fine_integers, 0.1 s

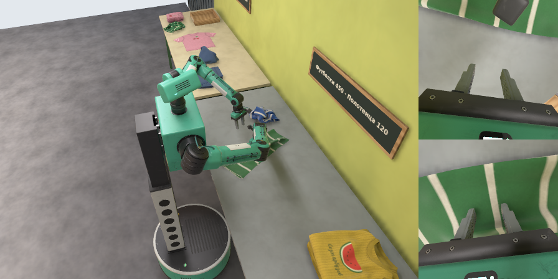R 544 202 823, -6 9 -99, 88 48 -1, 46. L 484 354 933, 7 -12 -99, -88 -48 -1, 47. Base. Camera -21 -1189 2297, 13 73 -68, 97 -23 -6
54405,20163,82316,-15535,-26183,-774,4595,48353,35427,93312,26431,-15644,1925,4659,0,0,0

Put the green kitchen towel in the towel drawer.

55136,18916,82193,-15554,-26173,-797,4595,48863,34149,92693,26393,-15664,1939,4659,6,-17,0
